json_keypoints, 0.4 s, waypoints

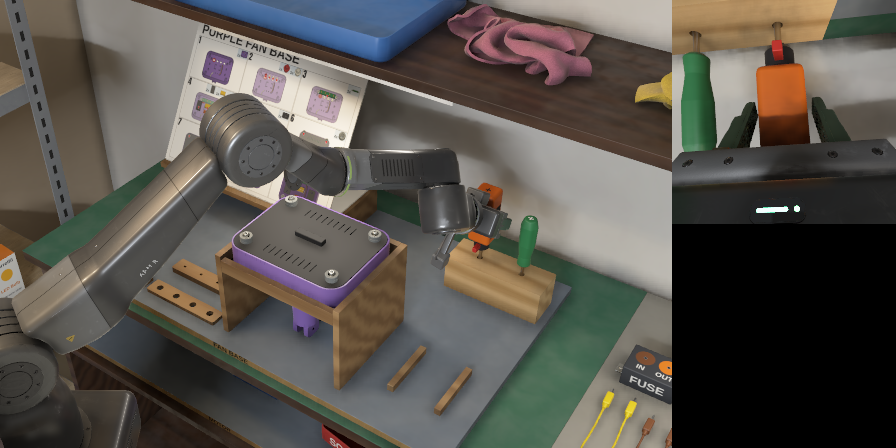R 512 -719 953, 68 -46 -56, 56 83 1, 60. Camera -757 -458 1908, 79 1 -61, 1 -100 -1
{"arm": {"points": [430.3, -663.9, 1020.2, 489.8, -752.5, 952.2, 535.1, -686.1, 952.9]}}

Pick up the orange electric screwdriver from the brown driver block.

{"arm": {"points": [430.9, -663.7, 1019.7, 502.7, -734.4, 952.1, 523.3, -704.3, 952.3]}}
